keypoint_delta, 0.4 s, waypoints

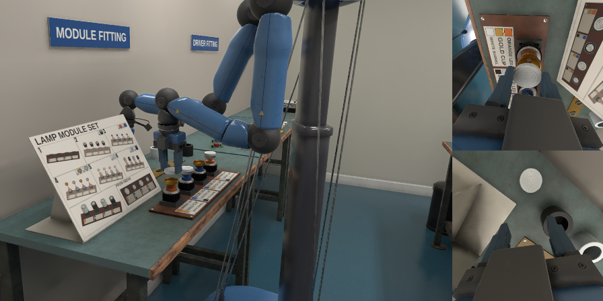R -390 418 1433, -15 98 -9, -48 1 87, 62. L -162 379 1198, 5 100 9, -88 0 48, 45. Base. Camera 1314, 1 25 97, 100 -4 0

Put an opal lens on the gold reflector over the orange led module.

R438530476495500500500499503 L501501502510499497493499504 B500500500
